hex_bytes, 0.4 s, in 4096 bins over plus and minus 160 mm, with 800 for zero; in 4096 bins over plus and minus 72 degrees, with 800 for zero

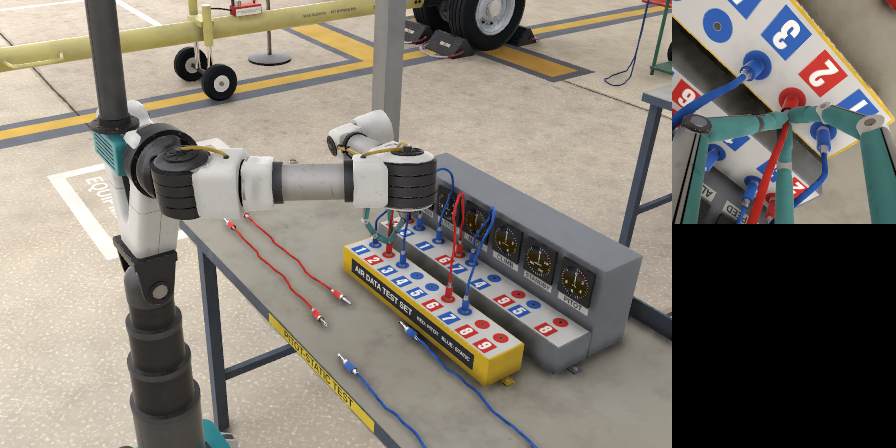R 139 902 1530, 18 98 7, -74 9 67, 0, tips 0 -2 197, 9 6 199, -5 4 199. Base. Camera 1020, 0 49 87, 100 -1 0

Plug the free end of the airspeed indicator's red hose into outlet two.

7D17ED756800800800B588008337E07C57DE7CF83A7DC7CB7FB801800
